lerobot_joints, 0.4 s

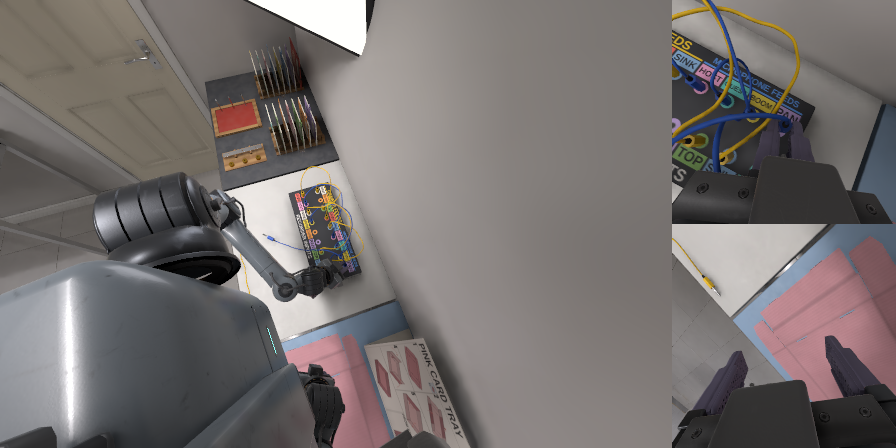R joints -48 14 -32 132 -20 -90 -1, 39 -54 228, -22 17 -96, 78 -57 -28, 94. L joints -8 37 -71 103 57 -48 37, 285 196 119, 60 13 -79, 20 -98 0, 15. Torso joints 706. Head 64 68. Camera 185 51 994, 16 34 -93, 90 -44 0
{"right_j1.pos": -48.1, "right_j2.pos": 14.0, "right_j3.pos": -32.3, "right_j4.pos": 131.9, "right_j5.pos": -20.3, "right_j6.pos": -89.8, "right_j7.pos": -1.0, "right_grip.pos": 100, "left_j1.pos": -7.6, "left_j2.pos": 36.6, "left_j3.pos": -71.1, "left_j4.pos": 102.9, "left_j5.pos": 56.7, "left_j6.pos": -47.7, "left_j7.pos": 37.3, "left_grip.pos": 15, "t1.pos": 706.0, "pan.pos": 64.0, "tilt.pos": 68.0}

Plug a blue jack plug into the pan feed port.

{"right_j1.pos": -48.1, "right_j2.pos": 14.0, "right_j3.pos": -32.3, "right_j4.pos": 131.9, "right_j5.pos": -20.3, "right_j6.pos": -89.8, "right_j7.pos": -1.0, "right_grip.pos": 100, "left_j1.pos": -7.7, "left_j2.pos": 36.2, "left_j3.pos": -70.7, "left_j4.pos": 100.8, "left_j5.pos": 54.8, "left_j6.pos": -46.5, "left_j7.pos": 39.4, "left_grip.pos": 0, "t1.pos": 706.0, "pan.pos": 63.9, "tilt.pos": 68.0}
